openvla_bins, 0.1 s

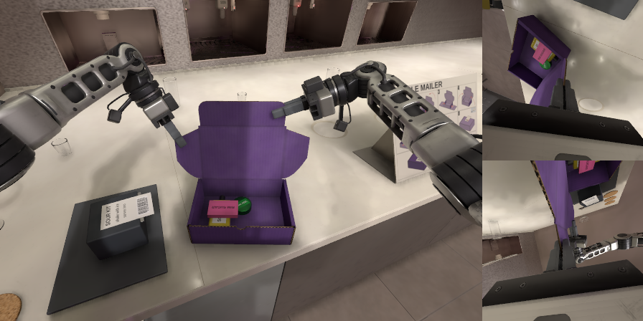R 88 -119 544, -92 27 28, -6 62 -79, 3. L -154 -48 567, 42 74 53, -39 -39 84, 2. Base. Head -1 38. Camera 508, 0 -79 -62

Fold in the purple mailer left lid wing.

128 129 126 136 125 127 0 128 128 127 128 128 128 1 128 128 128 128 128
